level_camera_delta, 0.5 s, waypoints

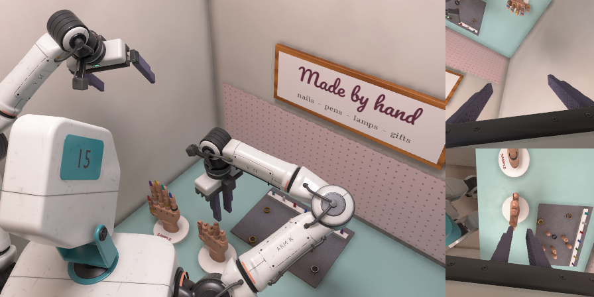R -53 889 699, 0 100 0, 71 0 70, 30. L -281 551 862, 15 82 55, -99 15 4, 128. Base. Camera 1930, -4 68 73, 100 6 0

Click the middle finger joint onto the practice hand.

R598540530500586500500 L500500500500500500500 B500500500
